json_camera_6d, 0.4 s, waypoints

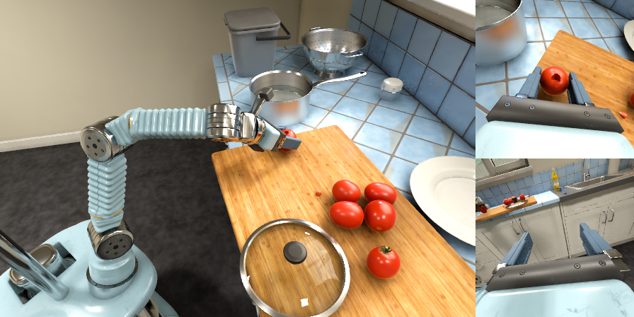R -492 429 303, 100 1 0, -1 72 -70, 94. L 133 -55 735, 73 9 68, 54 55 -64, 52. Camera 1430, -6 -73 -68
{"right": {"position": [-0.492, 0.429, 0.303], "rotation": [0.005, -0.697, -0.717, -0.013, 0.717, -0.697], "gripper": 0.094}, "left": {"position": [0.133, -0.055, 0.735], "rotation": [0.426, -0.833, -0.353, 0.535, 0.547, -0.644], "gripper": 0.052}}

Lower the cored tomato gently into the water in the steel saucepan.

{"right": {"position": [-0.492, 0.429, 0.303], "rotation": [0.005, -0.698, -0.717, -0.013, 0.716, -0.698], "gripper": 0.094}, "left": {"position": [0.133, -0.058, 0.733], "rotation": [0.430, -0.831, -0.354, 0.535, 0.550, -0.641], "gripper": 0.049}}
